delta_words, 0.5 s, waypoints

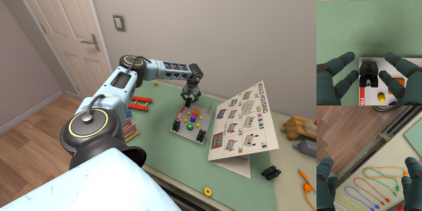R 503 333 -150, 0 100 0, -35 0 94, 112, tips 19 -66 131, 19 66 131, -19 66 131, -19 -66 131. L 199 521 589, 13 95 28, 89 1 -46, 46, tips 19 32 131, 19 -31 131, -19 -26 133, -19 25 133. Base. Head 56 45. Camera 607, 0 71 71, 100 0 0

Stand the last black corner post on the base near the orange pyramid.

R right 0i500500500m500500500r500500500 L up 14 close 1t500499500i500500500m500495498r500505498
